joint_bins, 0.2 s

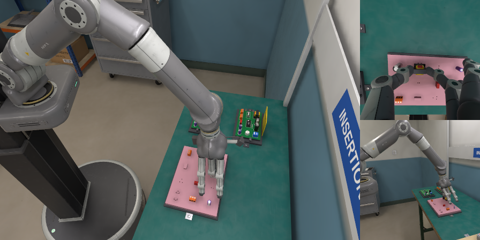R joints 21 51 4 90 -20 35 90, 675 -219 66, 15 -10 -98, -34 -94 4, 27, tips 0 -27 176, 30 109 169, 0 23 178, -30 110 168. Torso joints 815. Camera 539 -675 811, 2 69 -73, 100 -8 -4

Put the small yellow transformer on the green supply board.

133 121 138 131 122 133 107 20 128 128 128 128 125 130 128 128 128 128 124 131 128
